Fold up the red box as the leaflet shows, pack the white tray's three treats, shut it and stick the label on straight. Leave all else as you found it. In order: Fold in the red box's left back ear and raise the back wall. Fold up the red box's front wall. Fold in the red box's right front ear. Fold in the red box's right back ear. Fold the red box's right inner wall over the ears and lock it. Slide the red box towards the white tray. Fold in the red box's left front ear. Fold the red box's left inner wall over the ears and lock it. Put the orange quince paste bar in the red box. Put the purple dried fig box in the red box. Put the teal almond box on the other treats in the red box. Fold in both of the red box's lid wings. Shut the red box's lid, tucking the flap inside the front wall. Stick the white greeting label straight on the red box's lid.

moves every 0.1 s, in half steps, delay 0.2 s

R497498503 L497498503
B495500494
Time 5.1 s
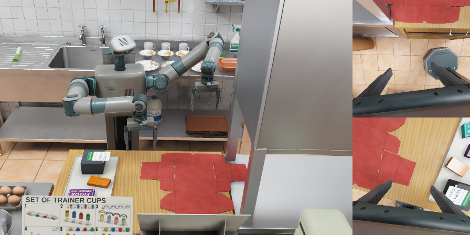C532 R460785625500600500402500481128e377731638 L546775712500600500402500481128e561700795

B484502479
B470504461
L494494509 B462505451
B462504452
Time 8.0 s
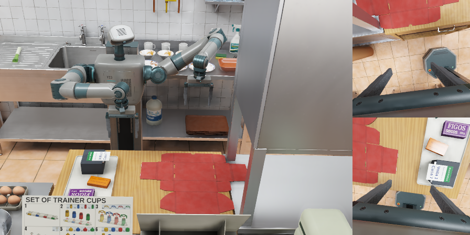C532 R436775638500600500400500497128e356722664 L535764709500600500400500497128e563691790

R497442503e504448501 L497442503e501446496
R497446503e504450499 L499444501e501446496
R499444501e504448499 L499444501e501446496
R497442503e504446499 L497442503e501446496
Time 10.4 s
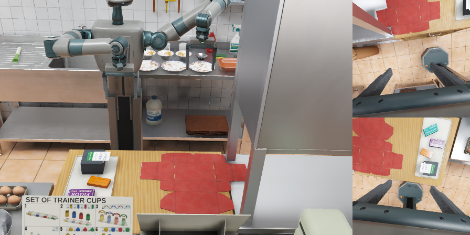C532 R436718638500600500400500497128e356666664 L535708709500600500400500497128e563635790

R497444503e504448499 L497444503e503446494
R497450503e504450499 L497450503e504448493
R497460503e503456497 L497458503e506454491
R497470503e503468497 L497468503e504464493
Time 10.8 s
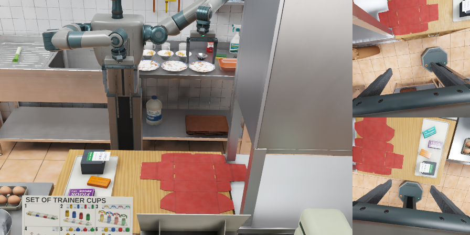C532 R436709638500600500400500497128e356657664 L535699709500600500400500497128e562626790

R497478503e504482499 L497478503
Re506490500
hold
hold
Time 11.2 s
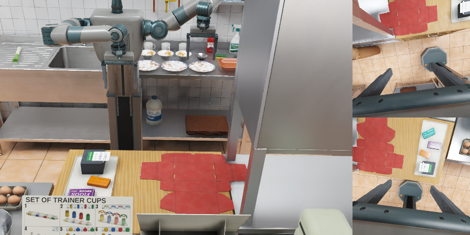C532 R436704638500600500400500497128e356650663 L535694709500600500400500497128e563619790

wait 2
L499498501
L501502496499500499500
L504508490496500499500e513516487
R496498501 L510516481493502499500e520528486
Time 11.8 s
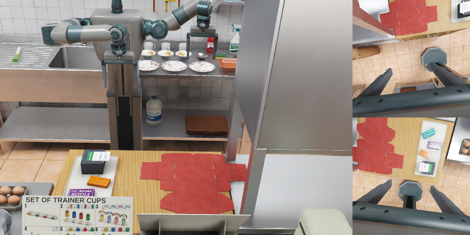C532 R436704638500600500400500497128e356650664 L535694709500600500400500497128e563619790

L514522474493502499500e527538481
L518530467490502499500e528544477
L519536460489502497500e532552473
L522542452486502497500e536562471
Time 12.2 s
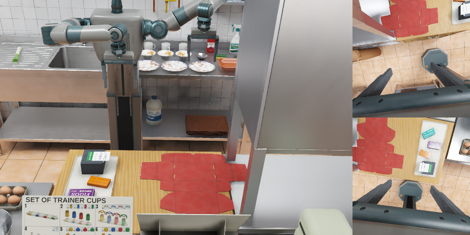C532 R436704638500600500400500497128e355650664 L536696706501600497400500498128e565622788

L523548444484502496500e539572465
L522554437482502496500e540580464
L519558432480502497500e539590460
L517562425477502498500e538600458
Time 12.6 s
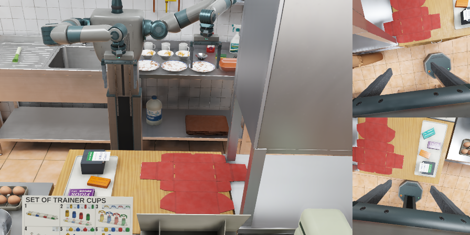C532 R436704638500600500400500497128e355650664 L540703698501600490400501499128e571632784

L511566419477502498500e536608454
L506568414475502498500e530614449
L501572409475502498500e528618451
R497498503 L494572405473502499500e522630449
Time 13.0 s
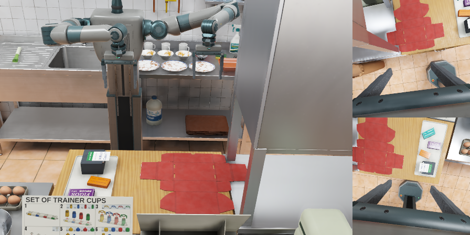C532 R436704638500600500400500497128e355650664 L544714686502598479400502500128e577647778

L487572404472502500500e515632447
L479572404469500500500e506636448
L470570404469500500500e498638448
L463566406469500500500e489636445
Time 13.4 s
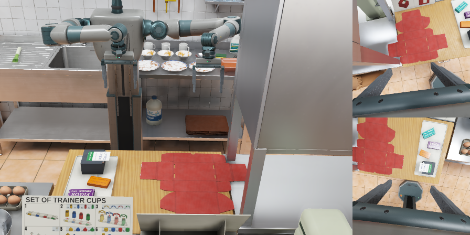C532 R436704638500600500400500497128e355650664 L544726670502594465400503501128e581667769

L455560406469498503500e481638445
L449556409469498503500
L443552412469498503500
L438546418469498503500
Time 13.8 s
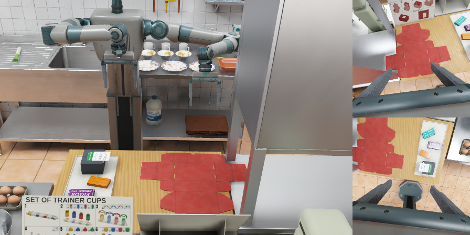C532 R436704638500600500400500497128e355650664 L539738654501587450400502501128e580689761

L434538422470498505500e454622453
L432532429473498505500e450614454
L433526435473498505500e446610458
L433520440475498506500
